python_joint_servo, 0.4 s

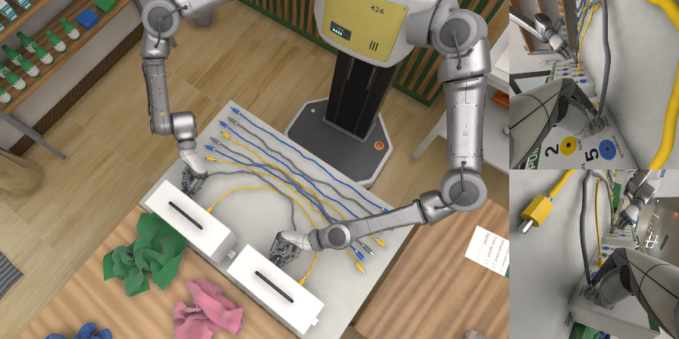R joints 73 55 -119 74 -102 -26 132, 717 -258 47, 82 -3 -58, 4 100 0, 3, tips 16 38 134, 17 66 137, 7 49 68, -11 47 60. L joints 45 43 -75 77 -12 1 8, 745 124 48, 81 -8 -58, 9 100 0, 3, tips 16 -37 134, 17 -65 136, 7 -49 68, -11 -47 60. Torso joints 793. Base. Camera 852 228 1252, -25 -26 -93, -56 83 -8
right.servo_j([1.266, 0.953, -2.071, 1.289, -1.778, -0.454, 2.309])
right.gripper.move(0.003)
right.move_thumb(0.016, 0.038, 0.134)
right.move_index(0.017, 0.066, 0.137)
right.move_middle(0.007, 0.049, 0.068)
right.move_ring(-0.011, 0.047, 0.060)
left.servo_j([0.780, 0.752, -1.303, 1.348, -0.214, 0.025, 0.142])
left.gripper.move(0.003)
left.move_thumb(0.016, -0.037, 0.134)
left.move_index(0.017, -0.065, 0.136)
left.move_middle(0.007, -0.049, 0.068)
left.move_ring(-0.011, -0.047, 0.060)
torso.move(0.793)
base.move(0.000, 0.000, 0.000)

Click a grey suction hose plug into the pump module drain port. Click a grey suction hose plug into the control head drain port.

right.servo_j([1.126, 1.089, -1.905, 1.539, -1.268, -0.411, 1.710])
right.gripper.move(0.009)
right.move_thumb(0.015, 0.032, 0.134)
right.move_index(0.016, 0.071, 0.136)
right.move_middle(0.007, 0.048, 0.071)
right.move_ring(-0.011, 0.045, 0.063)
left.servo_j([0.716, 0.845, -1.273, 1.604, -0.239, -0.238, 0.220])
left.gripper.move(0.008)
left.move_thumb(0.015, -0.033, 0.134)
left.move_index(0.016, -0.069, 0.136)
left.move_middle(0.007, -0.048, 0.071)
left.move_ring(-0.011, -0.046, 0.063)
